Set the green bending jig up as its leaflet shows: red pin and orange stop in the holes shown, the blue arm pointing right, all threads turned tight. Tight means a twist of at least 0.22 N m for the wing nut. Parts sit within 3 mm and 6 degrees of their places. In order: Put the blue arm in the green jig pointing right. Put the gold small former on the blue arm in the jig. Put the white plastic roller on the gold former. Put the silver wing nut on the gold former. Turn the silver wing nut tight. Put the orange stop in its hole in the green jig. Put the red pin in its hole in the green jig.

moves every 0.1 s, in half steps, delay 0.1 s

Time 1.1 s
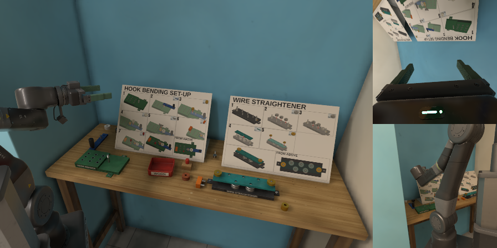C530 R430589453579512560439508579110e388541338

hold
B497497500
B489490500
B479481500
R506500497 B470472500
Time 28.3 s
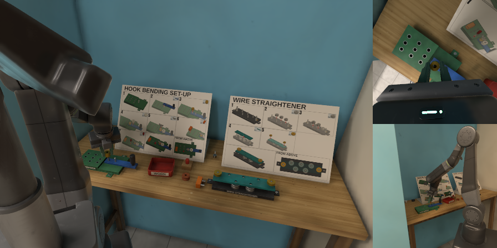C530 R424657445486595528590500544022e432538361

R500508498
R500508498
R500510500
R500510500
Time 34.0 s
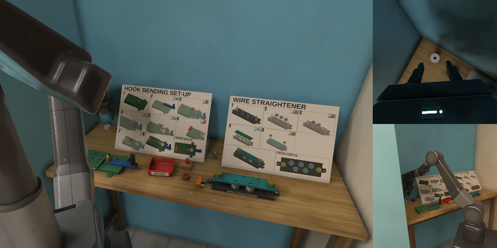C530 R402655516487593533593500537055e417561412

R495538511
R495536511
R495532511
R497526508
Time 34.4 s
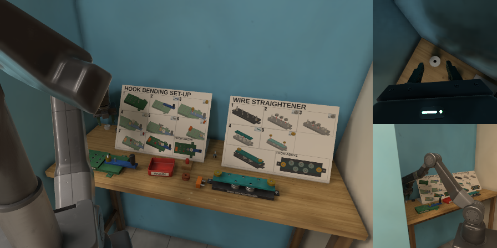C530 R401664519487593533593500537055e415566418

R497520506
R498514504
hold
hold
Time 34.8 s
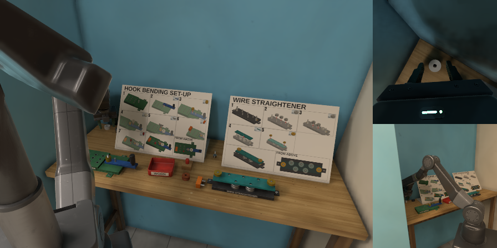C530 R401668520487593533593500537055e414568420

R500498496498502500460
R500500498498502500460
R500500498500500500460
R500498498502500500460
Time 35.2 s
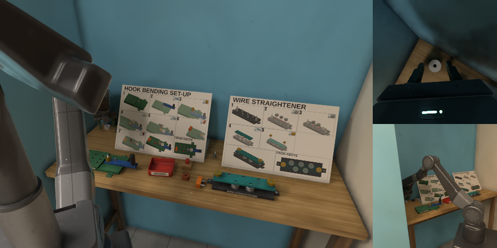C530 R401668520487594533593500536039e414568420

R500496498500500500471
R500498498
hold
hold
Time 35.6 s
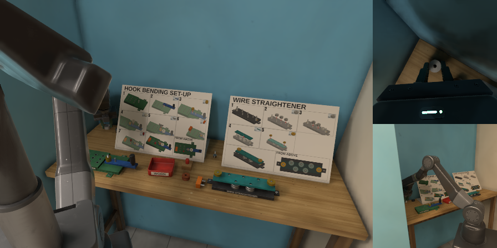C530 R401668520487594533593500536029e414568420

hold
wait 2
R499474494
R497450486
R490442457
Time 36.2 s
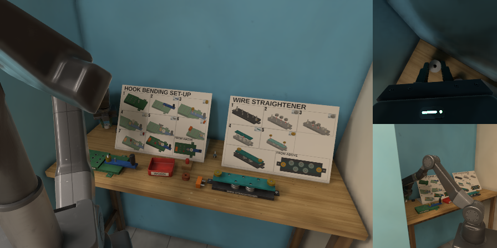C530 R400663519487594533593500536029e415566417

R487450427
R497458410500496500500
R513466402500494500500
R529470403500490498500
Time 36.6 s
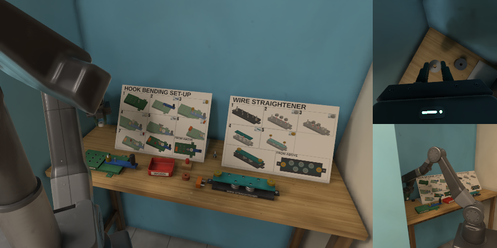C530 R400654501486593533592500538029e417553401

R541468406499488494500
R550468409499486492500
R554472410499484492500
R556480410497482494500
